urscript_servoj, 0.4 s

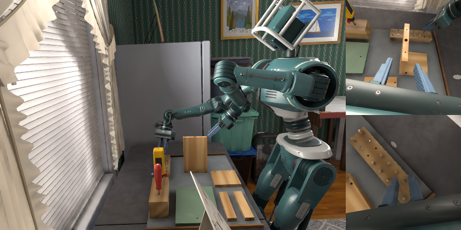R joints 51 24 -44 50 -113 67 129, 627 -206 827, 24 39 -89, 86 -51 0, 22. L joints 102 -7 -120 120 46 -85 126, 372 -60 965, 71 -8 -70, -19 -98 -7, 48. Torso joints 444. Base. Camera 555 1122 1351, 0 -97 -23, -100 1 -4
servoj([0.8947, 0.4126, -0.7716, 0.8666, -1.9700, 1.1737, 2.2502]) # right
rq_move(205) # right
servoj([1.7793, -0.1190, -2.0886, 2.0919, 0.7946, -1.4798, 2.2042]) # left
rq_move(145) # left
set_torso([0.444])
set_base([0.000, 0.000, 0.0000])

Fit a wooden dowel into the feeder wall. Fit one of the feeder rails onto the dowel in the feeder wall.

servoj([0.8938, 0.4106, -0.7720, 0.8628, -1.9703, 1.1711, 2.2481]) # right
servoj([1.8701, 0.0224, -2.1278, 2.1298, 1.0772, -1.1919, 1.6051]) # left
set_torso([0.445])
